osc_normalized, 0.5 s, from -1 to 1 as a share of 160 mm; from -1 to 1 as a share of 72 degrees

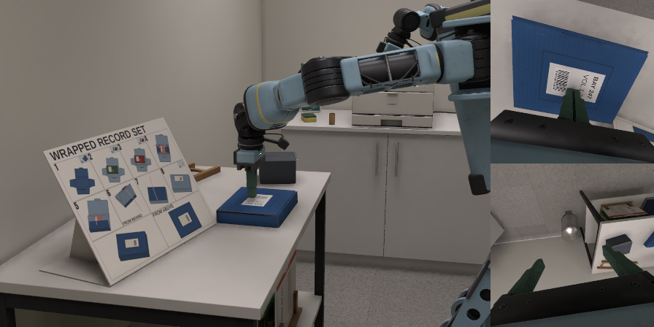R 457 -361 286, 39 16 -91, -38 93 0, 110. L 565 315 54, -1 0 -100, -22 98 1, 2. Base. Camera -268 1815 564, 48 -84 -24, -87 -49 -1

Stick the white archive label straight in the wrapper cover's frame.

[0.000, 0.000, 0.000, 0.000, 0.000, 0.000, -1.00, -0.089, -0.051, 0.473, -0.004, 0.000, 0.002, -0.55, 0.000, 0.000, 0.000]
